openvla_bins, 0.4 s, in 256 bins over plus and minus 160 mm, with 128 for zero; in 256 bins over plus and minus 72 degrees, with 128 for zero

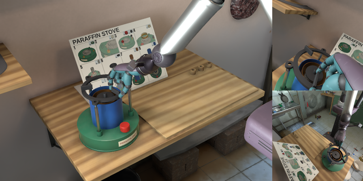R -67 2 1161, -31 82 49, -69 -54 48, 20, tips 14 26 124, 15 76 125, 6 45 63, -10 43 56, -22 42 51. Base. Camera 868, -4 -83 -56

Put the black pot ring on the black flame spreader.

128 134 132 127 129 128 13 128 128 128 128 128 128 128 128 128 128 128 128 128 128 128 128 128 128
